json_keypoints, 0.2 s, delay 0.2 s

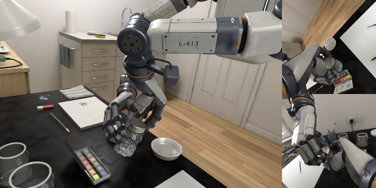R 423 -56 129, 9 86 -50, 97 3 22, 49, tips 12 16 124, 21 78 125, 5 83 126, -12 82 122, -28 76 109. L 416 -41 155, 24 -20 -95, 97 -2 25, 41, tips 8 -18 124, 22 -71 125, 5 -77 126, -13 -71 122, -28 -69 109. Camera 703 270 401, -63 -69 -36, -76 64 11
{"right": {"points": [411.6, -159.5, 188.6, 388.9, -56.9, 121.2, 456.5, -55.1, 136.8], "thumb": [12.2, 15.6, 123.5], "index": [21.0, 77.6, 125.3], "middle": [4.7, 82.5, 125.5], "ring": [-12.4, 82.1, 121.6], "little": [-27.8, 75.7, 109.4]}, "left": {"points": [387.6, -17.3, 268.8, 445.9, -41.5, 162.3, 387.1, -40.2, 147.1], "thumb": [7.9, -18.1, 123.8], "index": [22.2, -71.2, 125.3], "middle": [5.0, -76.5, 126.4], "ring": [-13.4, -70.6, 122.4], "little": [-28.0, -68.5, 109.3]}}

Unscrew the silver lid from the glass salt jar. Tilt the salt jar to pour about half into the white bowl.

{"right": {"points": [401.8, -159.2, 185.4, 396.4, -53.7, 122.2, 449.5, -57.2, 135.6], "thumb": [18.2, 52.5, 113.6], "index": [20.1, 56.6, 120.4], "middle": [5.3, 68.3, 122.3], "ring": [-11.9, 75.0, 120.6], "little": [-27.8, 75.6, 109.4]}, "left": {"points": [386.9, -16.9, 269.5, 437.2, -35.9, 159.8, 393.3, -46.5, 151.2], "thumb": [25.0, -57.1, 110.8], "index": [20.3, -52.0, 119.5], "middle": [4.0, -59.6, 121.4], "ring": [-11.8, -63.1, 120.7], "little": [-27.9, -68.4, 109.2]}}
